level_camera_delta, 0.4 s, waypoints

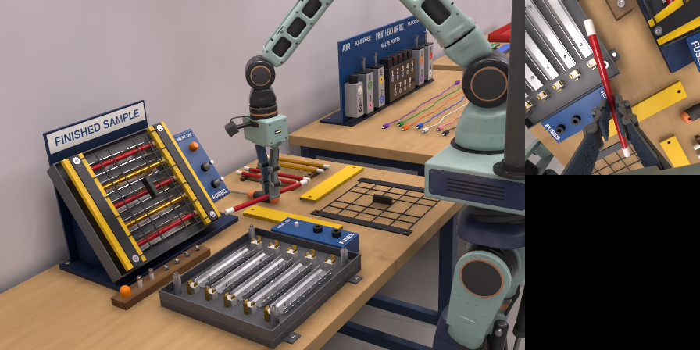R -28 576 1412, 1 100 1, -60 0 80, 12. Base. Camera 714, -3 36 93, 100 8 0

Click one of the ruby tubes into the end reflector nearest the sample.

R419538378499472501488 B500500500
